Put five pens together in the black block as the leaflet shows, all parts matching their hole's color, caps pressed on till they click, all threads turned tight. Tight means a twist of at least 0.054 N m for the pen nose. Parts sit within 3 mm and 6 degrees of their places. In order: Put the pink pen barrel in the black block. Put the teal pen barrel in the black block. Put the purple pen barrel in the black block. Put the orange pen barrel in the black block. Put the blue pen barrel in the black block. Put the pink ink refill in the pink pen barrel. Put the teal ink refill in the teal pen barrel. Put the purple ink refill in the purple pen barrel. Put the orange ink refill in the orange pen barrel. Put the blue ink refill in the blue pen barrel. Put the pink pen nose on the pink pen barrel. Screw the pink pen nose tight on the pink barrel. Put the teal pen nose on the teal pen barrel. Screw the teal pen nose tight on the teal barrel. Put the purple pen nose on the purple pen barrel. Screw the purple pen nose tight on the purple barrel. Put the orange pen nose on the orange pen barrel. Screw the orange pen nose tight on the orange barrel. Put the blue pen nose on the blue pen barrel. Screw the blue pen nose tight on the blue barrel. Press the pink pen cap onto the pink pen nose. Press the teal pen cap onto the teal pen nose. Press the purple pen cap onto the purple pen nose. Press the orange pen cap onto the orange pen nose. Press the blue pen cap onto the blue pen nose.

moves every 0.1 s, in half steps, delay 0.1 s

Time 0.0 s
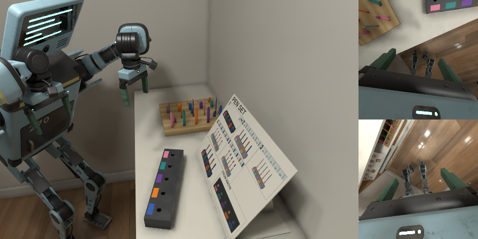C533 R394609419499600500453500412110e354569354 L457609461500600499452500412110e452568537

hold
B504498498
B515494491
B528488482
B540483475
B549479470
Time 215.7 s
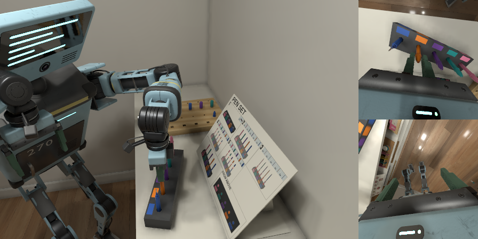C533 R406609373499600500438500421110e357570316 L483641386500600499477501597019e489590463

L500500500500390500500
L500500500501392502500
L500500500501400502500
L500500500500436500500
hold
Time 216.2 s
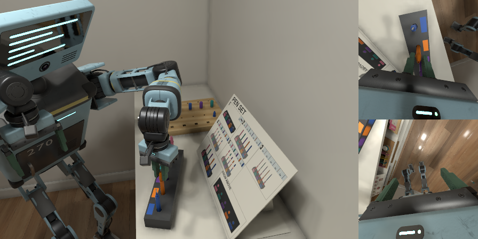C533 R406609373499600500438500421110e357569316 L483641386500600499410501544019e488587463

hold
L500500500500500500500
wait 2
L500500500500546500481
L500500500500592500500e501504502
L500500500500608500500
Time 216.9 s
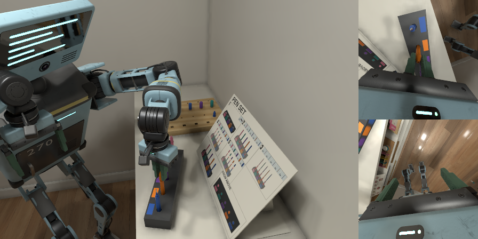C533 R406609373499600500438500421110e356569316 L483641386500600499429501570012e488588463

L500500500500608500500
L500500500500608500500
L500500500500608500500
L500500500500610500500
L500500500499610498500e501504502
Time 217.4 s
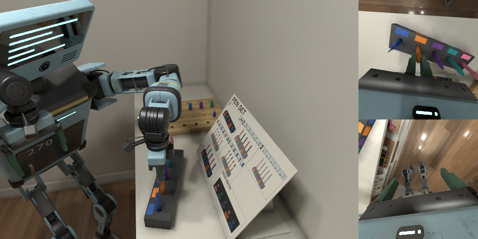C533 R406609373499600500438500421110e356569316 L483641386500600499523501597012e489591463

L500500500498610501500
L500500500500610500500
L500500500500608500500
L500500500500608500500
L500500500500608500500e501502502
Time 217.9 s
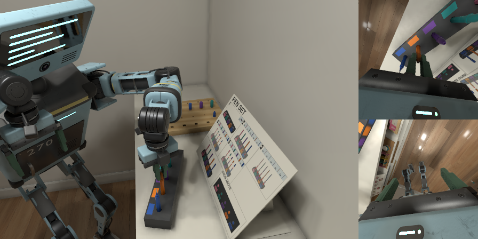C533 R406609373499600500438500421110e356569316 L483641386500600499595500530012e489593463

L500500500500608500500
L500500500500610500500
L500500500500610500500
L500500500500608500500
L500500500500608500500
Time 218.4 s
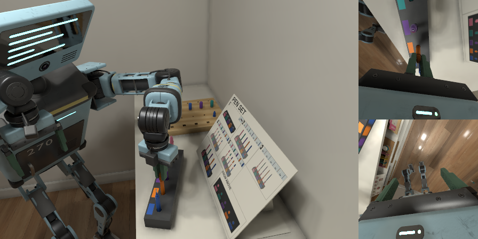C533 R406609373499600500438500421110e356569316 L483641386500600499575499434012e489595463

L500500500500610500500e500498500
L500500500500610500500
L500500500500608500500
L500500500500608500500
L500500500500608500500
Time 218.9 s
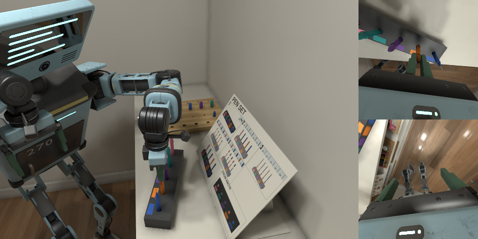C533 R406609373499600500438500421110e356569316 L483641386500600499483499402012e490596463

L500500500500610500500
L500500500500610500500
L500500500500608500500
L500500500502608499500e499496498
L500500500500594500510
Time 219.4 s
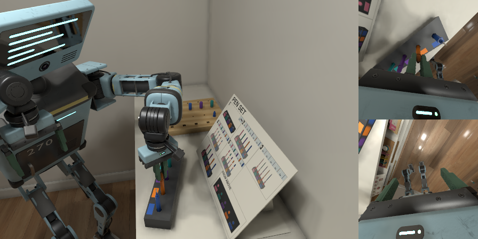C533 R406609373499600500438500421110e356569316 L483641386500600499407500464012e490597462

L500500500500518500507
L500500500500436500500
L500500500500398500500
L500500500500390500500
L500500500500390500500
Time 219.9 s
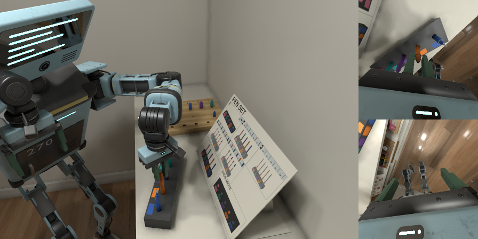C533 R406609373499600500438500421110e356569316 L483641386500600499433499426019e490597462

L500500500500392500500e499488498
L500500500500392500500
L500500500500390500500
L498502501501390502500
L500500500500392500500
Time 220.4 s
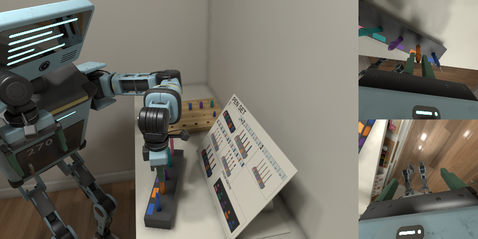C533 R406609373499600500438500421110e356569316 L483641386500600499529499404019e489595462

L500500500500392500500
L500500500498392501500e501492504
L500500500498392501500
L500498500500390500500
L500500500500390500500
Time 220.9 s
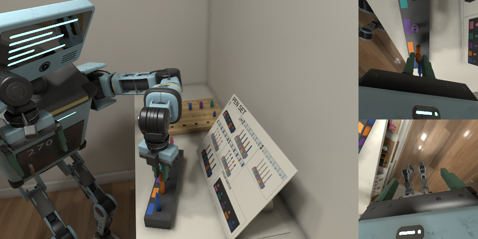C533 R406609373499600500438500421110e356569316 L483641386500600499597500475019e489594463

L500500500500392500500
L500500500500392500500e500490500
L500500500500392500500
L500500500500392500500
L500500500501390502500
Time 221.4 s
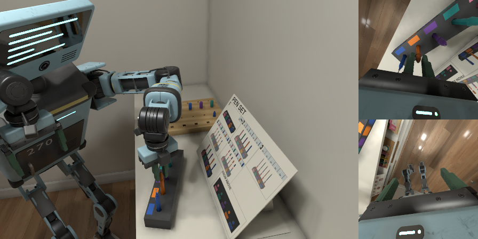C533 R406609373499600500438500421110e356569316 L483641386500600499579501562019e489592463

L500498500500390500500e497486500
L500500500500392500500
L500500500500392500500
L500500500500390500500
L500500500500390500500
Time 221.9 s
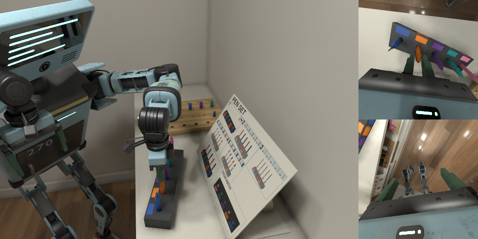C533 R406609373499600500438500421110e356569316 L483641386500600499477501597019e489590463

L500500500500392500500e497486500
L500500500500392500500
L500500500500398500500
L500500500500436503500
hold
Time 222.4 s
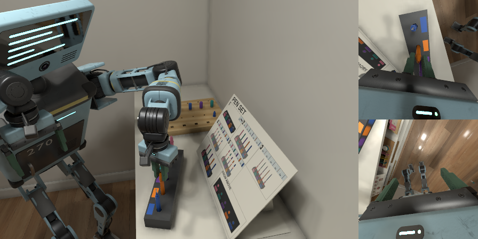C533 R406609373499600500438500421110e356569316 L483641386500600499410501544019e488587463

L501500502500496500500
hold
L500500500
L500502500500510500481
L500502500500546500500
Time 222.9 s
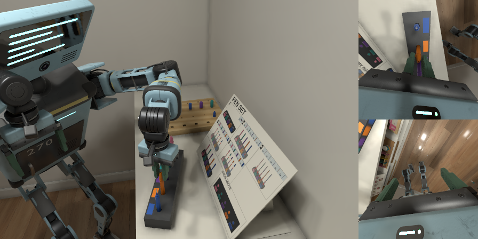C533 R406609373499600500438500421110e356569316 L483641386500600499410501545019e488587463

L500500500500586500500
L500500500500606500500
L500500500500608500500e501506502
L500500500500608500500
L500500500499610498500
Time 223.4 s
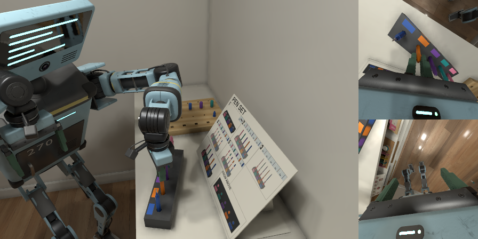C533 R406609373499600500438500422110e356570316 L483641386500600499482501598012e489590463

L499500498499610498500
L500500500500608500500
L500500500500608500500e500502500
L500500500500608500500
L500500500500608500500
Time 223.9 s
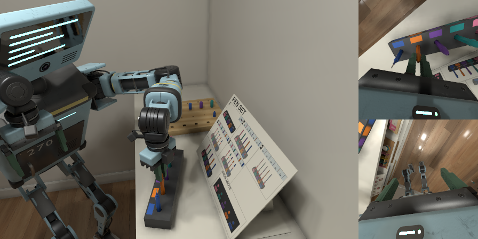C533 R406609373499600500438500421110e357570316 L483641386500600499575501566012e489592463

L500500500500610500500
L500500500500610500500
L500500500500608500500
L500500500500608500500e500500500
L500500500500608500500
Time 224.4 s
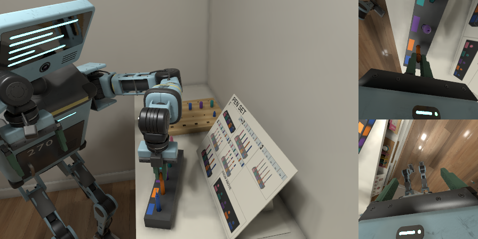C533 R406609373499600500438500421110e357570316 L483641386500600499595500470012e489594463

L500500500500610500500
L500500500500610500500
L500500500500608500500
L500500500500608500500
L500500500500608500500e501500504
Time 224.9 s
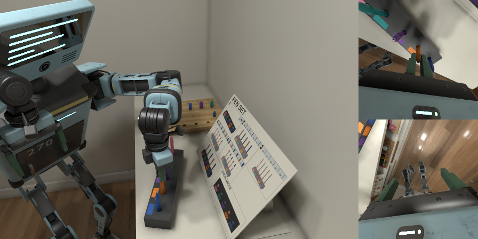C533 R406609373499600500438500421110e357569316 L483641386500600499524499403012e489596462

L500500500500610500500
L500500500500610500500
L500500500500608500500
L500500500500608500500
L500500500500610500500
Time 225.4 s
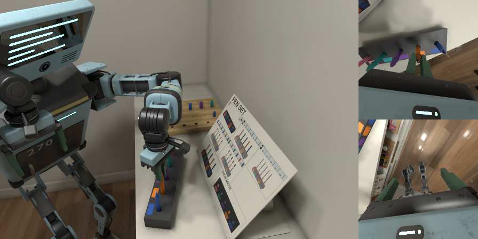C533 R406609373499600500438500421110e357570316 L483641386500600499429499430012e490597462

L500500500500610500500e500502500
L500500500500594500510
L500500500500516500507
L500502500500434500500
L500502500500396500500e500490503
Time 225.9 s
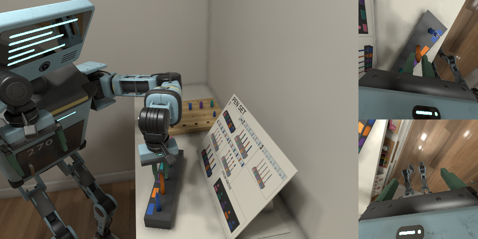C533 R406609373499600500438500421110e357569316 L483641386500600499409500459019e490598462

L500500500500390500500
L500498500500390500500
L500500500500390500500
L500500500500390500500
L500500500500388500500
